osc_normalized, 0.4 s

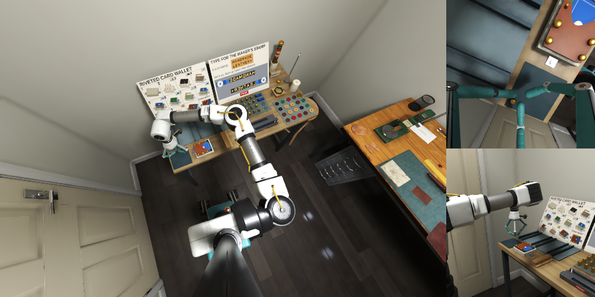R 518 153 23, 0 0 -100, -100 0 0, 18, tips 0 -15 167, 13 8 167, -14 8 167. Camera 107 -20 968, 34 -11 -93, -30 -95 0

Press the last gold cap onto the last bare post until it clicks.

[-0.011, 0.157, -0.106, 0.000, 0.000, 0.001, 0.79, 0.000, 0.000, 0.000, 0.000, 0.000, 0.000, 0.000, 0.000, 0.000]
